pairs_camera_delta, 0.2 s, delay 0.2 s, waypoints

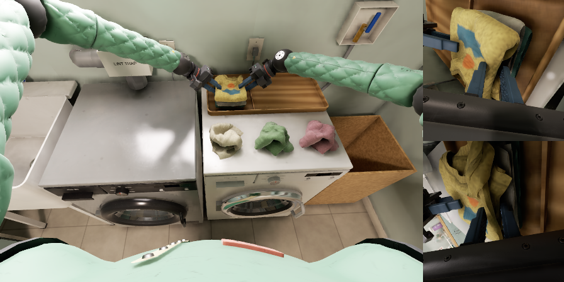R 150 -252 950, -73 41 55, 68 37 63, 24. L 24 -246 946, 73 34 59, -68 44 59, 24. Base. Head 0 56. Camera 723, 0 -55 -84

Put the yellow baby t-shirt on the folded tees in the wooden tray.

R: position x=+23 y=-1 z=-1 rotation rx=+0.1 ry=+0.1 rz=-0.2 | L: position x=-22 y=+0 z=-3 rotation rx=+0.0 ry=-0.2 rz=+0.5 | base forward=+0 left=-1 turn_left=+0.0 | head pan=-0.1 tilt=-0.2
